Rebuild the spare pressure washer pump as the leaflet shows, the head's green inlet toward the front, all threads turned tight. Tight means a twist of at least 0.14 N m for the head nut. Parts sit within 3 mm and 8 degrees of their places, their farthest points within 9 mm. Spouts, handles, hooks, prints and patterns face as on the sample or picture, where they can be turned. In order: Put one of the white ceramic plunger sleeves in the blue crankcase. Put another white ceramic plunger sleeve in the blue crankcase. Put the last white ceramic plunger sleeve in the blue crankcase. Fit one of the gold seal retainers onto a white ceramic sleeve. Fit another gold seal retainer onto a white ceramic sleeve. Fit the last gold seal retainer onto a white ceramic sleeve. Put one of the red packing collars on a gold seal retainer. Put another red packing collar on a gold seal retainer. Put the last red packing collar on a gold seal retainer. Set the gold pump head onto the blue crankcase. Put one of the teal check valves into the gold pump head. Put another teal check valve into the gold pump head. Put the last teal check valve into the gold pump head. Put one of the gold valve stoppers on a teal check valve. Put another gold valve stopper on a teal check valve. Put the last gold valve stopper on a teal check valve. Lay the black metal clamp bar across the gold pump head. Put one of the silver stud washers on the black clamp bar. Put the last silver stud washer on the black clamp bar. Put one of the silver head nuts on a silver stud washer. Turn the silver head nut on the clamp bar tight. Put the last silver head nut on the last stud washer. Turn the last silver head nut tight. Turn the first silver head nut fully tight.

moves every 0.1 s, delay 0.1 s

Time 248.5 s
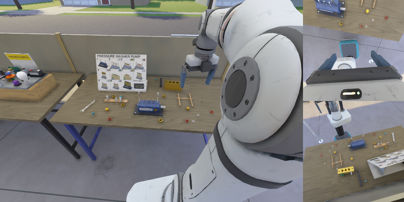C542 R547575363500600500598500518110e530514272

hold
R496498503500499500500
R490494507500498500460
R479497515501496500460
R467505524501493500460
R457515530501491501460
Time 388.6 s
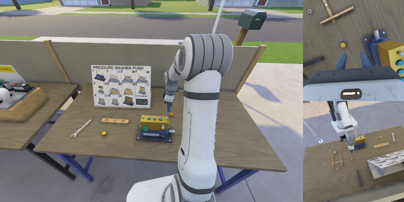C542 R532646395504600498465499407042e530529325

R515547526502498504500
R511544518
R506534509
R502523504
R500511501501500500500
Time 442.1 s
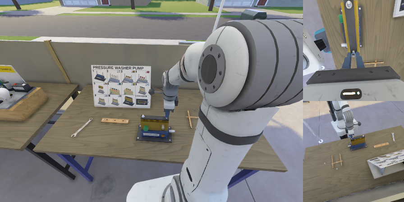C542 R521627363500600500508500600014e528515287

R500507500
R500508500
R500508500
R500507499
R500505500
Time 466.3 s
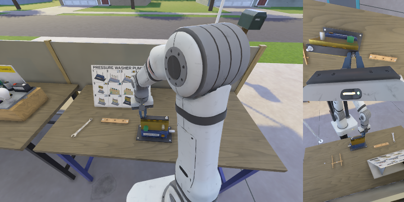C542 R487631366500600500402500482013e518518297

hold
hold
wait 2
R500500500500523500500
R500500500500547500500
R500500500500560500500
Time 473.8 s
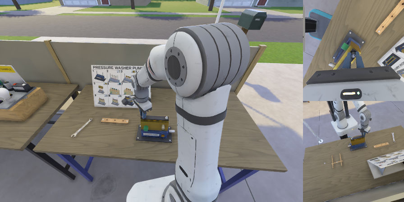C542 R487631366500600500459500591013e518518297

R500499500500561500500
R500499500500561500500
R500499500500561500500
R500499500500561500500
R500499500500561500500
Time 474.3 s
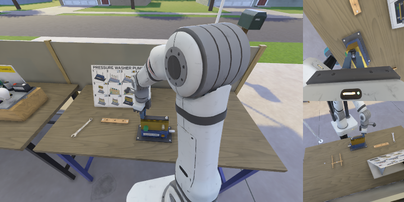C542 R487631366500600500559500581013e518518297

R500499500500561500500
R500499500500561500500
R500499500500561500500
R500499500500561500500
R500499500500560500500
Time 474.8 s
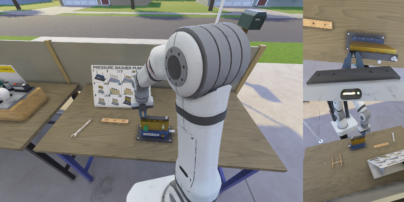C542 R487631366500600500600500500013e518518297

R500499500500560500500
R500499500500561500500
R500499500500561500500
R500499500500561500500
R500499500500561500500
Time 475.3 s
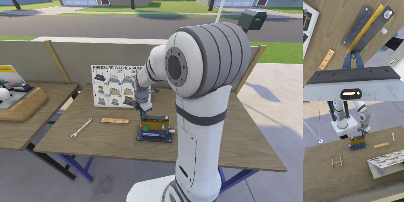C542 R487631366500600500542500409013e518518297

R500499500500561500500
R500499500500561500500
R500499500500561500500
R500499500500561500500
R500499500500553500510
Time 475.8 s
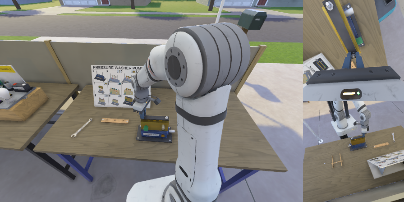C542 R487631366500600500442500418013e518518297

R500499500500515500506
R500499500500472500500
R500500499499445500500
R500500500499439500500
R501500500500439500500
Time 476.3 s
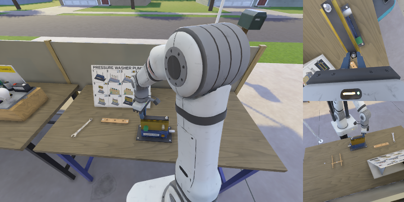C542 R487631366500600500476500403019e518518297

R501500500500439500500
R500500499500439500500
R500500500500439500500
R500500500500439500500
R500499500500439500500
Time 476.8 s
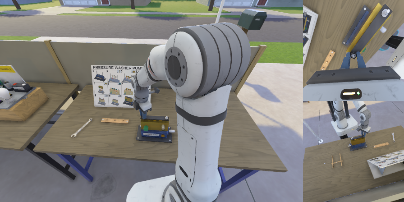C542 R487631366500600500572500431019e518518297

R500500500499439500500
R500500500499440500500
R500500500500440500500
R500500500500439500500
R500500500500439500500
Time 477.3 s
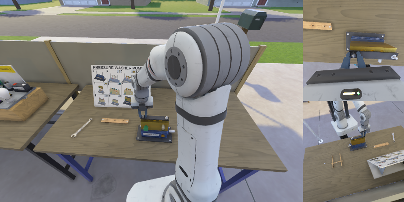C542 R487631366500600500596500527019e518518297

R500500500500439500500
R500500500500439500500
R500500499500439500500
R500500500500439500500
R500500500500439500500
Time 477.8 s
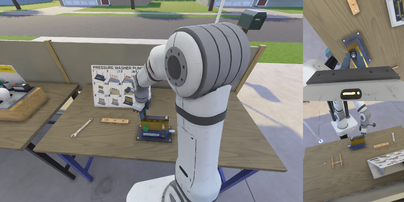C542 R487631366500600500525500597019e518518297

R500499500500439500500
R500500500500439500500
R500500500500439500500
R500500500500440500500
R500500500500440500500
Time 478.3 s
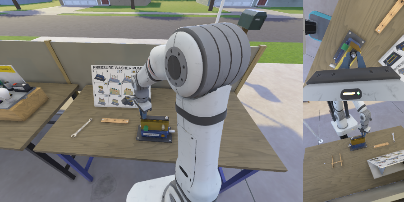C542 R487631366500600500436500577019e518518297

R500500500500439500481
R500500500500439500500
R500500500500443500500
R500500500500462500500
hold
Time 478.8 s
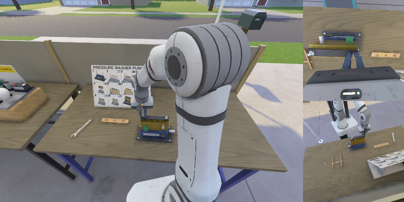C542 R487631366500600500401500484013e518518297

R500500500500497500500
hold
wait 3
R500500500500522500500
R500500500500544500500
R500500500500557500500
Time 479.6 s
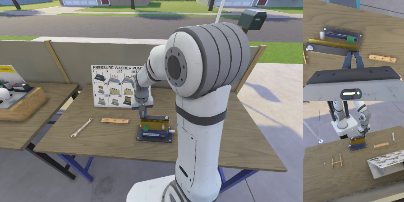C542 R487631366500600500400500499013e518518297

R500500500500557500500
R500500500500557500500
R500500500500557500500
R500499500500557500500
R500499500500557500500
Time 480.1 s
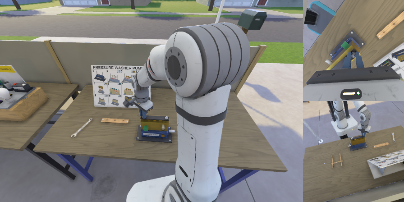C542 R487631366500600500444500583013e518518297

R500499500500558500500
R500499500500558500500
R500499500500557500500
R500499500500553500510
R500499500500536500507
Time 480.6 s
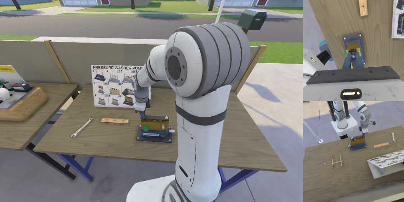C542 R487631366500600500529500596013e518518297

hold
hold
hold
hold
R501491500
R503481500
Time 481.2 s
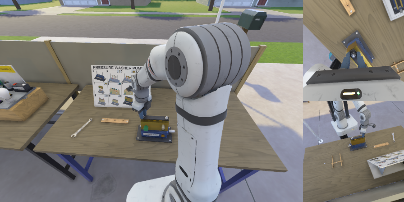C542 R487630366500600500557500582020e518518297

R513475503500499500500
R526477505500497500509
R541485508500495500500
R551494509500494500500
R557502510500494499500
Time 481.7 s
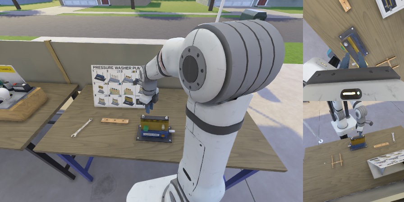C542 R502621368499600500552500585029e524516291

R558506511500494499500
R557510510500494499500
R556512510500494500500
R556514511500494500500
R556515511500494499500
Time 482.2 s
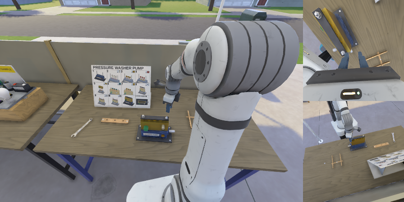C542 R530625373499600500543501590029e530517295

R556517510500493499500
R556518510500493499500
R556519510500494499500
R555519510500494499500
R554520511501494499500
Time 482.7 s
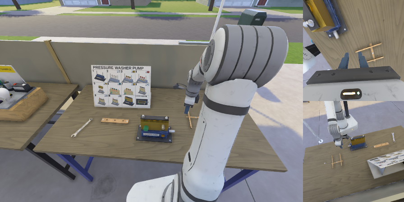C542 R555633378500600499534501594029e536520304

R554521510501494500500
R554522510500494500500
R554523510500494499500
R553524510500494499500
R552524510500495499500
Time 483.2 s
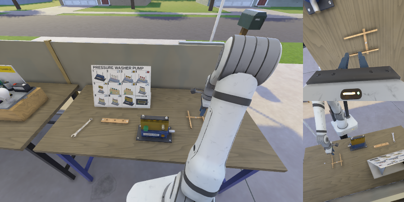C542 R584644383499600500523501597029e552529318

R552525510500495499500
R551527510501494499500
R550529509501494500500
R547530508500495500500
R540531507500496499500
